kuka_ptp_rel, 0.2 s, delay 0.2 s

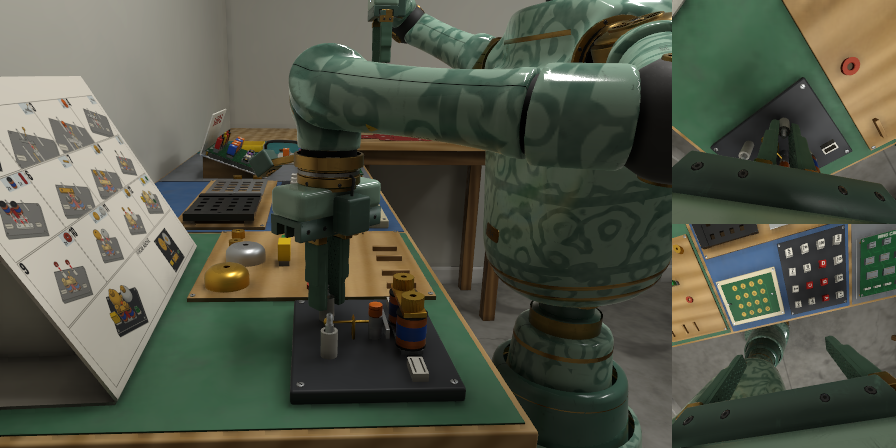R joints 131 58 -79 122 -110 145 -164, 332 -245 302, 0 0 -100, 0 -100 0, 110. L joints 77 67 -69 106 -136 114 -50, 464 365 40, 0 0 -100, -77 -64 -1, 15. Torso joints 293. Base. Camera 488 893 266, -6 -96 -27, -100 6 1

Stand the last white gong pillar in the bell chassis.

L: PTP_REL {A1 -0.10, A2 0.03, A3 0.21, A4 -0.28, A5 0.49, A6 -0.18, A7 -0.22}
L: GRIP(24.8)
